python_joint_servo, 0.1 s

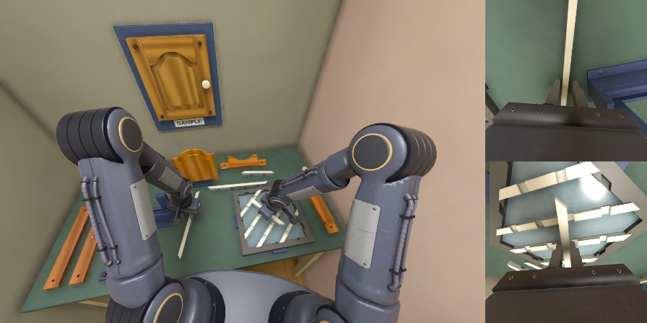R joints -19 45 0 118 -61 19 21, 418 -54 69, 20 11 -97, -80 59 -10, 13. L joints -10 36 -24 123 -29 21 19, 366 274 58, 0 8 -100, -3 100 8, 23. Torso joints 576. Base. Camera 52 9 769, 67 7 -74, 11 -99 0
right.servo_j([-0.332, 0.788, 0.000, 2.064, -1.062, 0.327, 0.373])
right.gripper.move(0.013)
left.servo_j([-0.166, 0.632, -0.427, 2.149, -0.515, 0.371, 0.335])
left.gripper.move(0.023)
torso.move(0.576)
base.move(0.000, 0.000, 0.000)

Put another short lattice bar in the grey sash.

right.servo_j([-0.516, 0.786, -0.108, 2.187, -1.173, 0.216, 0.525])
right.gripper.move(0.000)
left.servo_j([-0.159, 0.662, -0.431, 2.145, -0.518, 0.345, 0.340])
